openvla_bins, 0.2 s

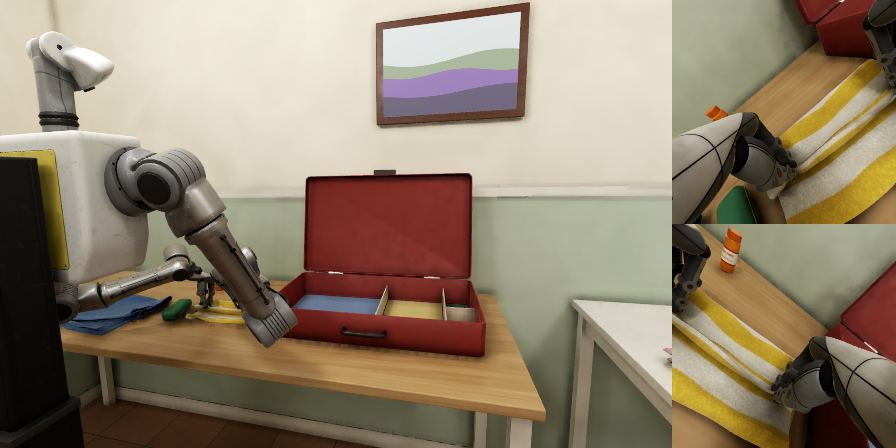R -281 301 1275, 3 99 14, 24 -14 96, 0, tips 18 46 135, 27 54 136, 5 53 135, -11 52 132. L -482 298 1344, 3 99 14, -37 14 -92, 0, tips 17 -43 135, 25 -53 135, 9 -54 135, -12 -51 132. Base. Camera 509, -2 -99 -14

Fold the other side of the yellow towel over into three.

127 136 126 128 128 128 0 128 128 128 128 128 128 128 128 128 128 128 128 128 135 126 128 128 128 0 128 128 128 128 128 128 128 128 128 128 128 128 128 128 128
